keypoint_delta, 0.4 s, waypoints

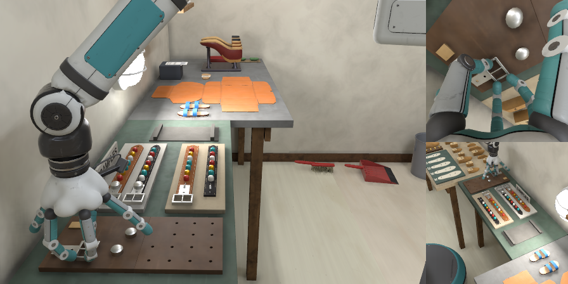R -230 415 507, -1 100 0, -3 0 -100, 36, tips 0 -25 147, 105 -34 136, 15 22 147, -15 21 147, -105 -34 136. Base. Camera 437, 0 40 92, 100 1 0

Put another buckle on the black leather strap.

R507477505500501486499501515t500517491i495502504m491486493r510486493l504502503 B500500500
